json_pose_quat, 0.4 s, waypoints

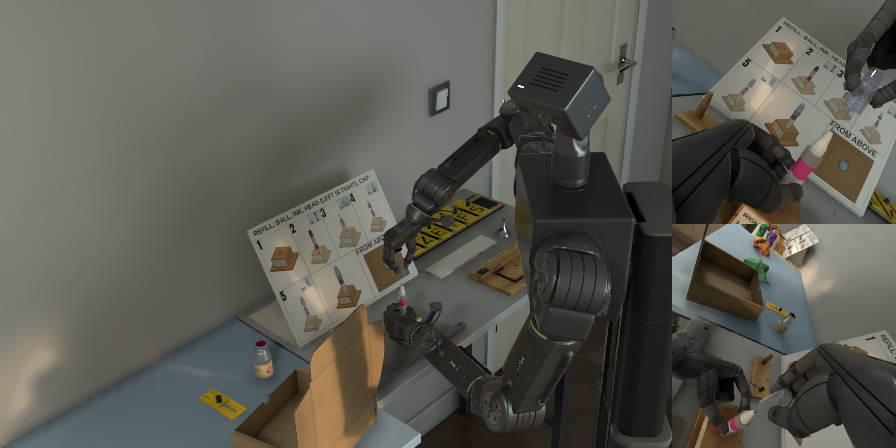R 364 -280 181, 0 0 -100, 92 40 0, 7, tips 11 29 104, 19 50 106, 4 46 105, -9 35 47, -18 35 42. L 362 -274 69, -11 -97 -23, -99 12 0, 12, tips 13 -26 105, 20 -51 105, 5 -50 105, -9 -35 47, -18 -35 42. Base. Camera 313 1411 1245, 10 -87 -49, -100 -8 -6
{"right": {"position": [0.364, -0.280, 0.181], "rotation": [0.000, 0.547, 0.837, 0.002], "gripper": 0.007, "thumb": [0.011, 0.029, 0.104], "index": [0.019, 0.050, 0.106], "middle": [0.004, 0.046, 0.105], "ring": [-0.009, 0.035, 0.047], "little": [-0.018, 0.035, 0.042]}, "left": {"position": [0.362, -0.274, 0.069], "rotation": [0.464, 0.520, -0.585, 0.414], "gripper": 0.012, "thumb": [0.013, -0.026, 0.105], "index": [0.020, -0.051, 0.105], "middle": [0.005, -0.050, 0.105], "ring": [-0.009, -0.035, 0.047], "little": [-0.018, -0.035, 0.042]}, "base": [0.000, 0.000, 0.000]}

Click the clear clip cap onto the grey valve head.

{"right": {"position": [0.362, -0.278, 0.169], "rotation": [0.022, 0.547, 0.837, -0.005], "gripper": 0.000, "thumb": [0.014, 0.052, 0.094], "index": [0.017, 0.035, 0.100], "middle": [0.004, 0.036, 0.099], "ring": [-0.008, 0.034, 0.049], "little": [-0.018, 0.034, 0.043]}, "left": {"rotation": [0.462, 0.521, -0.586, 0.414], "gripper": 0.000, "thumb": [0.015, -0.044, 0.099], "index": [0.018, -0.043, 0.102], "middle": [0.005, -0.042, 0.101], "ring": [-0.008, -0.035, 0.047], "little": [-0.018, -0.034, 0.043]}, "base": [0.000, 0.000, 0.001]}
